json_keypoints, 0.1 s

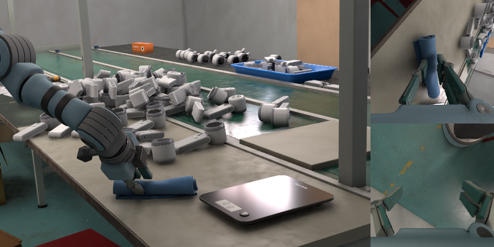R 429 -355 865, 0 0 -100, 0 100 0, 120. L 471 281 787, -4 74 -68, -3 68 74, 23. Camera 908 -738 1163, -30 93 -23, 95 29 -6
{"right": {"points": [429.1, -354.6, 984.8, 429.4, -424.5, 864.7, 429.3, -284.6, 864.8]}, "left": {"points": [474.9, 193.0, 868.3, 469.9, 295.7, 802.9, 471.4, 266.8, 771.4]}}

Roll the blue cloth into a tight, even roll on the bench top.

{"right": {"points": [429.2, -354.6, 984.8, 429.5, -424.5, 864.8, 429.4, -284.5, 864.9]}, "left": {"points": [476.6, 194.2, 872.4, 469.8, 295.6, 804.1, 472.1, 260.9, 769.8]}}
